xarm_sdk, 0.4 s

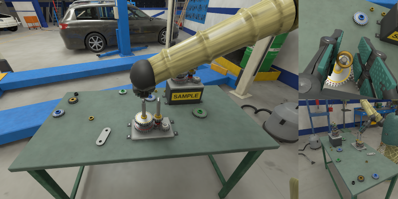R 656 -91 265, 74 -7 -67, -10 -99 0, 28. Base. Head -11 35. Camera 136 -18 584, 80 -16 -58, -20 -98 0
arm.set_servo_cartesian([656.0, -91.2, 264.7, -179.8, -47.9, -5.9])
arm.set_gripper_position(215)
base.move(0.0, 0.0, 0.0)
head.move(-11.3, 35.2)

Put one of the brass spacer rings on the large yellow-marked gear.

arm.set_servo_cartesian([660.6, -92.9, 243.2, -179.8, -47.8, -5.9])
arm.set_gripper_position(148)
base.move(0.0, 0.1, 0.0)
